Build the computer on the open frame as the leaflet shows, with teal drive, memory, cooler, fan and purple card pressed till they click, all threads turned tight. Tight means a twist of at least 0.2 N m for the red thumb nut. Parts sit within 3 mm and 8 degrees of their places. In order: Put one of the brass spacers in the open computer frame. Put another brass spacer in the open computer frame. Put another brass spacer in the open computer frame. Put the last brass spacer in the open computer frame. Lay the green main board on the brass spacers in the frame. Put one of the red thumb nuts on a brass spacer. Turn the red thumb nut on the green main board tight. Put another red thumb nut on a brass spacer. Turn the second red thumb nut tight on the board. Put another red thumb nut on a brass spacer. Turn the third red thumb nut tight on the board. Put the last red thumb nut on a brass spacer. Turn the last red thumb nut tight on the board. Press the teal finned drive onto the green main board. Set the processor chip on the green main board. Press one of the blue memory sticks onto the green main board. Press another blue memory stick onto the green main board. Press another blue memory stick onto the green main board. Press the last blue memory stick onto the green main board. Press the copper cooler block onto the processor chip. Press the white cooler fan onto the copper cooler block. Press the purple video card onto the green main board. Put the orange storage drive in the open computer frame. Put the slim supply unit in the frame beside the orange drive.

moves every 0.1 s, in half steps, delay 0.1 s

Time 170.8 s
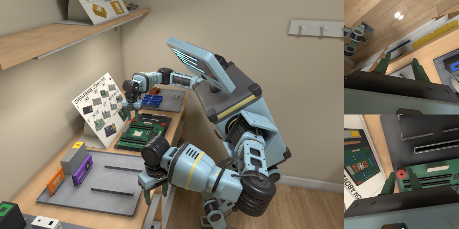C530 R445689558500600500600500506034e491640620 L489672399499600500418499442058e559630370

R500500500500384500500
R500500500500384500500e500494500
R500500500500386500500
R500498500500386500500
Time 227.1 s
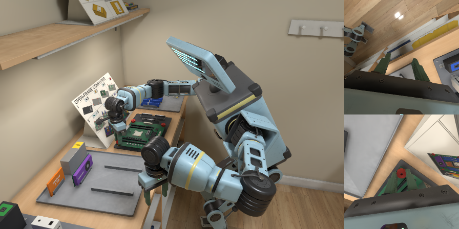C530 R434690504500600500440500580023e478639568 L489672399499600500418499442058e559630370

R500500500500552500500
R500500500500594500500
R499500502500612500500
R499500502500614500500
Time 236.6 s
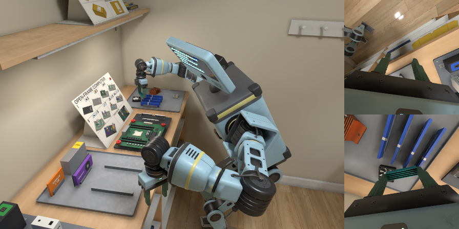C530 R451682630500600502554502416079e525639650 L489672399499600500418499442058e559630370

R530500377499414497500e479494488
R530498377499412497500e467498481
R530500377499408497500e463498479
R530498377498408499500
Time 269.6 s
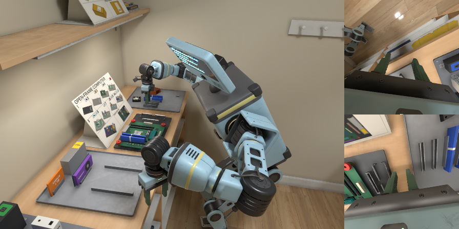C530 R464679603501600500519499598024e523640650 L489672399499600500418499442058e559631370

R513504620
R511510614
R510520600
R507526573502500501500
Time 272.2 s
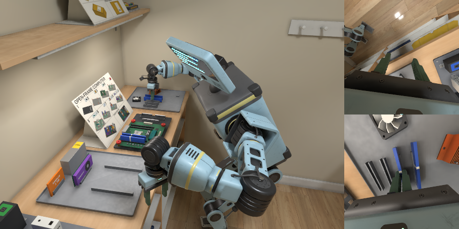C530 R468692639500600500518500598005e544639657 L489672399499600500418499442058e559631370

R497446464
R492452429
R492468401501500498500e451498486
R490484387e442496481 Le502494501
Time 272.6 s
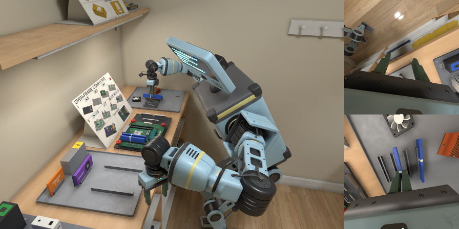C530 R467681629500600501518499598005e537639655 L489672399499600500418499442058e559630370

R489492381498502499500e435498477
R490496379e430500470
R490494379500502500500
R490494379
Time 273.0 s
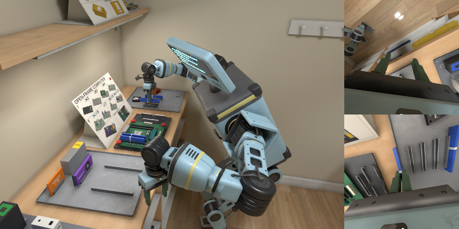C530 R465679606500600501519499598005e526639651 L489672399499600500418499442058e559630370

R488496379
R489496381500502500500
R489496381e423492433
R490494379
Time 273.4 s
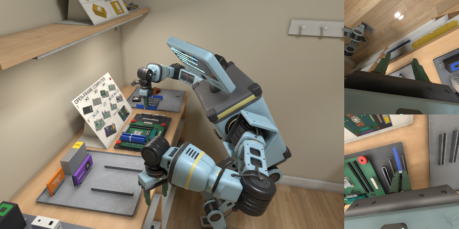C530 R462678577500600501520499598005e504639636 L489672399499600500418499442058e559630370

R489494381499502502500
R488498383
R489508393
R493518411
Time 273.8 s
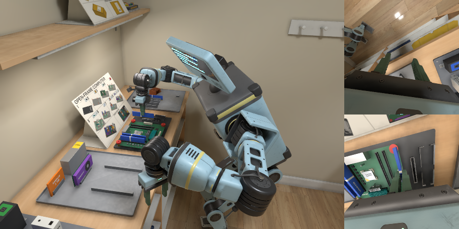C530 R460677554500600501521499598005e493638622 L489672399499600500418499442058e559630370

R496526445e478504458
R499526474
R499516493
hold
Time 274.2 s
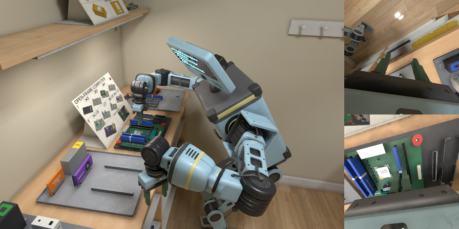C530 R459682541499600501521499598005e487639612 L489672399499600500418499442058e559630370

R500500500
hold
R500500500
R500504500498500499500
R497506501
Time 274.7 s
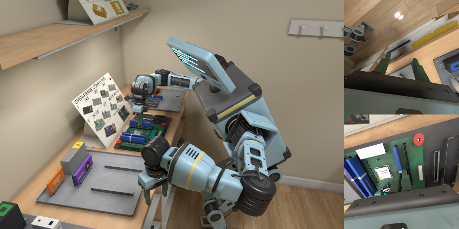C530 R459683540500600501521500598005e486639612 L489672399499600500418499442058e559630370

R497506501
R500506500
R502506501
R500508500
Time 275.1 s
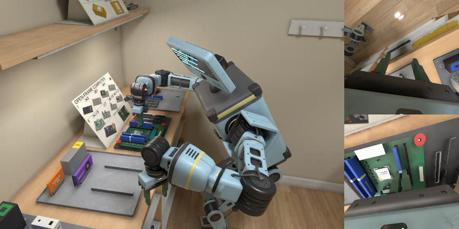C530 R459685540500600500521500598005e487640612 L489672399499600500418499442058e559630370

R500514500
R500522500
R500528500
R500536500
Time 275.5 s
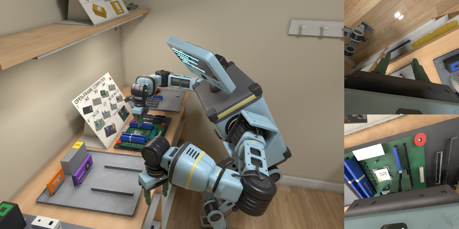C530 R459686541499600500521500598005e487641612 L489671399499600500418499442058e559630370

R498538499
hold
hold
R500524500
R500510500
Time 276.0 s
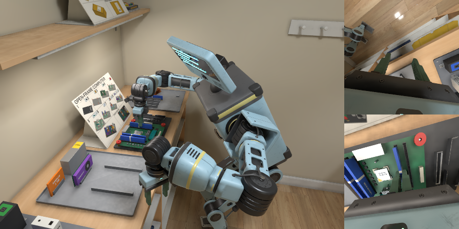C530 R459686541499600500521500598005e487641612 L489671399499600500418499442058e559630370

R500504500
R498498499
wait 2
R498498499500500500510
R498498499500500500508
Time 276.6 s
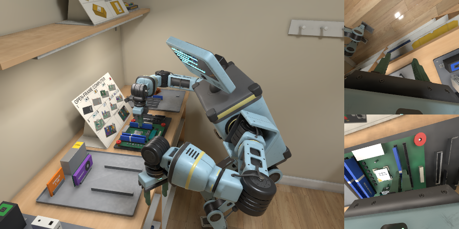C530 R459686541500600500521500598005e487641612 L489671399499600500418499442058e559630370

R500498500
hold
R501486503
R500464504
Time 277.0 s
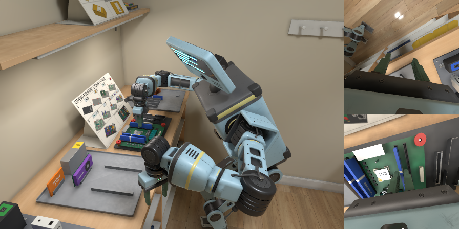C530 R458686541500600500521500598013e487641612 L489671399499600500418499442058e559630370

R502454529
R508462571
R512478605
R514492622e563496591
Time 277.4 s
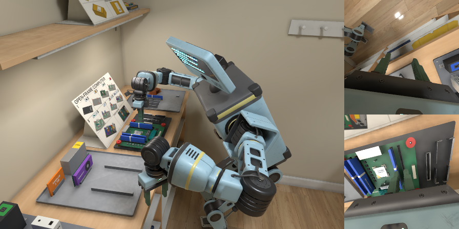C530 R459678548499600500521500598013e490638618 L489672399499600500418499442058e559630370

R512502629501498498511e574500592
R512504629e582500587
R512506629
R512504626500498500500
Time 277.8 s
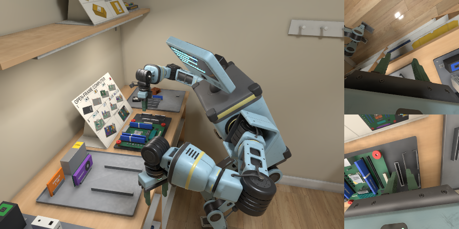C530 R462677575500600500520500598024e506638637 L489672399499600500418499442058e559630370

R513506627
R512506629
R511506628501498498500
R511504628
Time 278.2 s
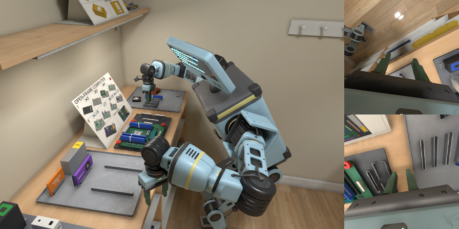C530 R465678606500600500519500598024e529639652 L489671399499600500418499442058e559630370

R511504628
R512506629
R512512621502498501500
R510518609
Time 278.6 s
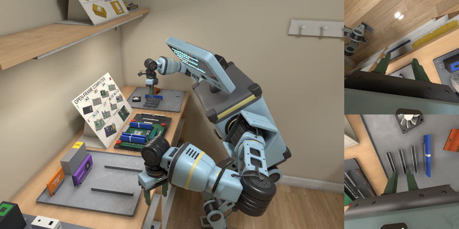C530 R468680634501600500518500598024e542639657 L489672399499600500418499442058e559630370

R505526581
R502530545
R502524517
R500512504
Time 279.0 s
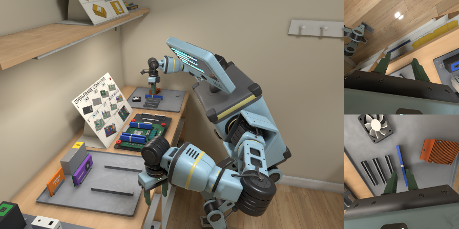C530 R470684648501600500518500598024e546638657 L489671399499600500418499442058e559630370

hold
hold
hold
R498510499
R498520499
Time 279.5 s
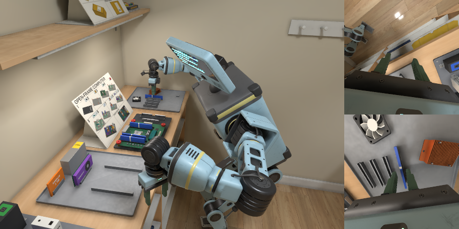C530 R470686649500600501518499598024e546639658 L489672399499600500418499442058e559630370

R500526500
R500522500
R500516500
R500510500
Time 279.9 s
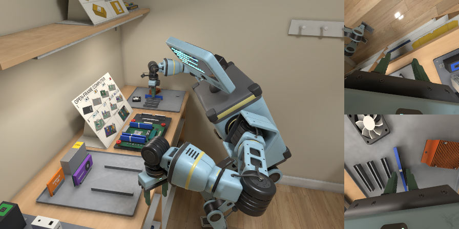C530 R469691649500600501518499598024e546639658 L489672399499600500418499442058e559630370

hold
hold
R500500500498500499476
hold
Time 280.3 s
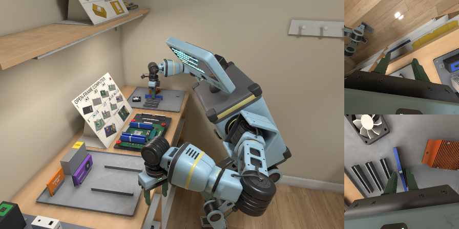C530 R469692649500600501518499598024e546639658 L489672399499600500418499442058e559630370

R500500500500500500500
hold
hold
hold
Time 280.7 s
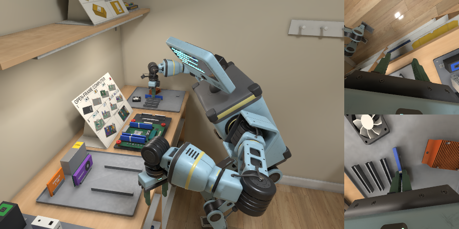C530 R469692649501600500518500598005e546639658 L489672399499600500418499442058e559630370

R500476500
R499452493
R498446460
R494454421
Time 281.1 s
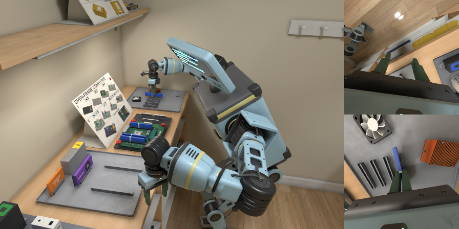C530 R469685647500600500518500598005e546639658 L489671399499600500418499442058e559630370

R489468393
R488482379
R490492375499502497500e442498481 Le502500501
R490494375e433496476
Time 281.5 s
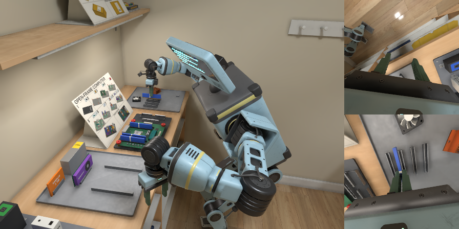C530 R467679624501600501518499598005e538639656 L489672399499600500418499442058e559630370

R488492374500502500500e429496471
R488496374 Le499496502
R488492374
R490494375498502499500
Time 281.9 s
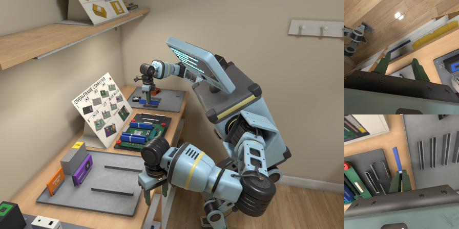C530 R464678597501600501519499598005e522638649 L489672399499600500418499442058e559631370

R490494375
R488494374499502502500
R488494374
R489498377e428492416
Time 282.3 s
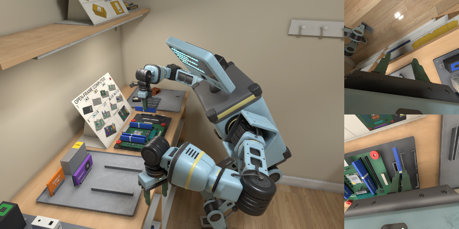C530 R462677569501600501521499598005e504638636 L489672399499600500418499442058e559630370

R491508389e441494421
R492520408500502500500e454502431
R495530444
R497532477
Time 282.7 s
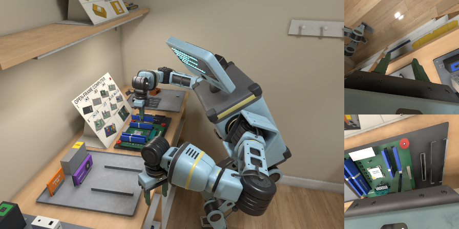C530 R460680547501600501521499598005e490638619 L489672399499600500418499442058e559630370

R499520497497500501500
hold
R500500500
hold
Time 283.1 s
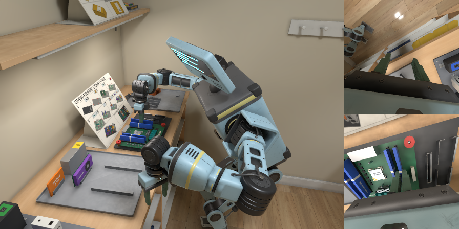C530 R460683546501600500522500598005e489640617 L489671399499600500418499442058e559630370

hold
R500502500
R500504500
R500506500
R500506500
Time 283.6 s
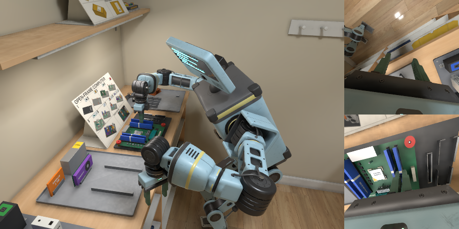C530 R460684546501600500522500598005e489640617 L489672399499600500418499442058e559630370

R500508500
R502510501
R502514501
R500520500
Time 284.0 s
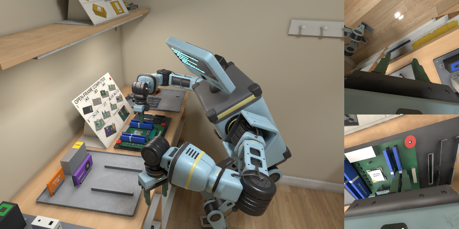C530 R460685546501600500521500598005e489641617 L489672399499600500418499442058e559630370

R500528500
R500536500
R500536500
hold
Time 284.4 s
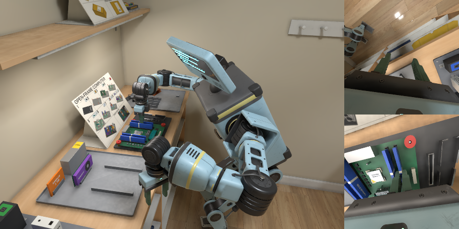C530 R460686546500600500521500598005e489642617 L489671399499600500418499442058e559630370

hold
R500524500
R500510500
R500504500
R500498500
hold
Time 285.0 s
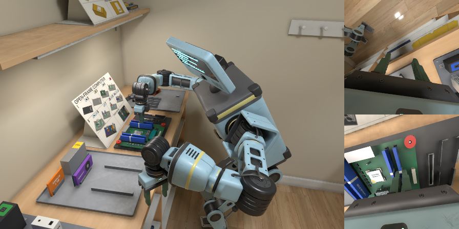C530 R460686546500600500521500598005e489642617 L489672399499600500418499442058e559630370

hold
R500498500501498498510
R500498500501498498508
hold
hold
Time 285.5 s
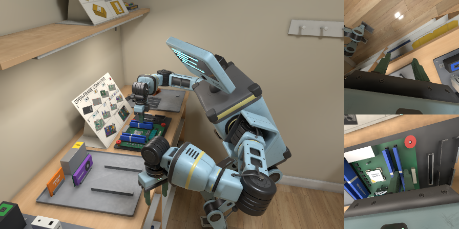C530 R460686546501600500521500598013e489642617 L489671399499600500418499442058e559630370

R500486500500502500500
R501464503
R501454526500510500500
R504460566500520500500
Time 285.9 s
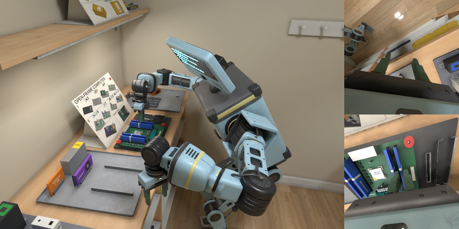C530 R460680548501600500524499597013e490639618 L489672399499600500418499442058e559630370

R506476602500532500500e553488578
R508492620500540500500e566492586
R510500625500546500540
R509504622500552500540
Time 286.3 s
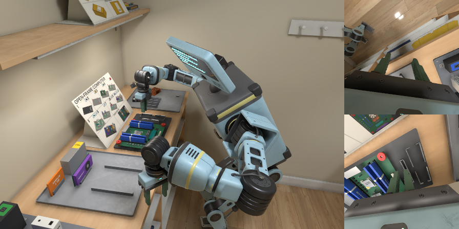C530 R461676569500600500546500589016e499637631 L489671399499600500418499442058e560630370

R508506624500556500540
R507506626500558500539
R508504624501560498500
R508504624501562498500
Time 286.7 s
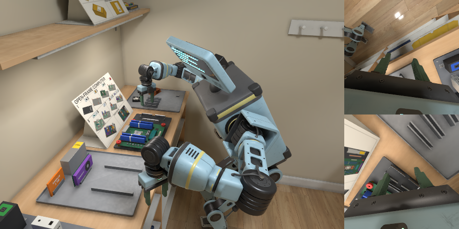C530 R463678596500600500579500562074e517639646 L489672399499600500418499442058e560630370

R507504626502564501500
R507506626502564501500
R508506624500562500500
R507504626500560500500
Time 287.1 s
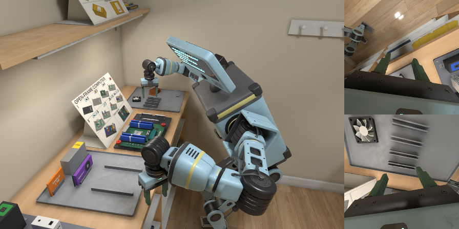C530 R466679626501600500599499513077e536639655 L489672399499600500418499442058e560630370

R507504626502558501500
R509504627503556499500
R508504624500550500500
R507506626500546500500
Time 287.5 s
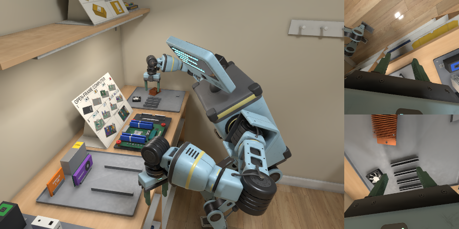C530 R468679654501600500596499472077e544638657 L489672399499600500418499442058e560630370

R507512619502538501500
R506520604503530499500
R505526576503520499500
R501530539
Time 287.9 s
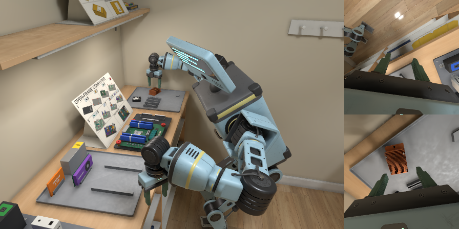C530 R469683675501600500587499451077e544638657 L489671399499600500418499442058e560630370

R498526515
hold
hold
hold
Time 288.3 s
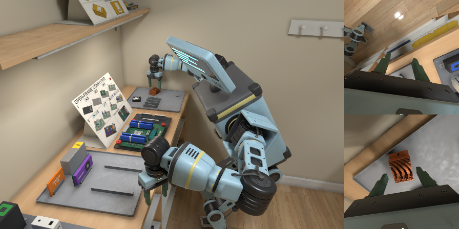C530 R469687678501600501586499450077e544639657 L489672399499600500418499442058e560630370

hold
hold
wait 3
R500512500
R500524500497502501500
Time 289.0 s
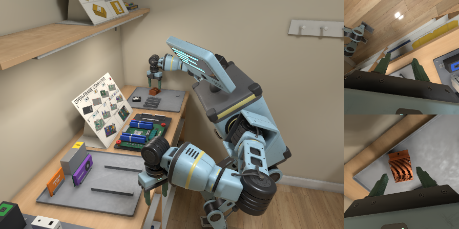C530 R469687678501600501587500450077e544639657 L489672399499600500418499442058e560630370

R500530500
R502528501
R502520501
R500510500
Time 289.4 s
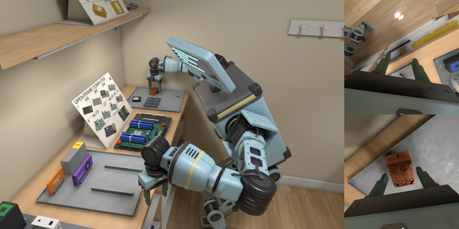C530 R470693678501600500586499449077e544639657 L489672399499600500418499442058e560630370

hold
hold
R500500500500500500460
R500500500500500500460
R500500500500500500460
